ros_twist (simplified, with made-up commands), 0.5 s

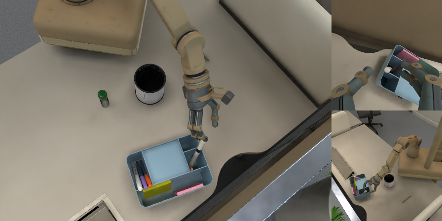R 403 398 173, 60 37 -71, 76 -54 37, 46, tips 0 -31 122, 10 29 123, -10 29 123. Camera 651 285 958, -34 0 -94, -13 99 5

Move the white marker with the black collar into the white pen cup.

twist: {linear: {x: 0.033, y: -0.008, z: -0.090}, angular: {x: 0.00, y: 0.00, z: 0.00}}
gripper: {position: 0.029}
thumb: {thumb_x: 0.000, thumb_y: 0.019, thumb_z: 0.000}
index: {index_x: 0.000, index_y: -0.016, index_z: 0.000}
middle: {middle_x: 0.000, middle_y: -0.016, middle_z: 0.000}
